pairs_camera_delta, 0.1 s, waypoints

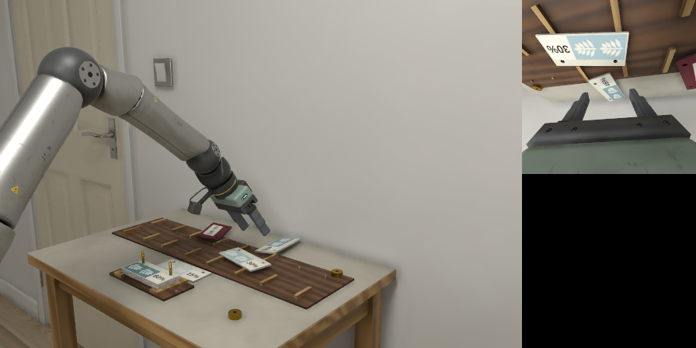R -18 127 1213, 50 75 44, -61 -6 79, 75. Base. Camera 466, -1 -97 -22

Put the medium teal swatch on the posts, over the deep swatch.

position x=+53 y=+9 z=+37 rotation rx=-0.4 ry=-18.1 rz=-5.0 | base forward=+0 left=+0 turn_left=+0.0
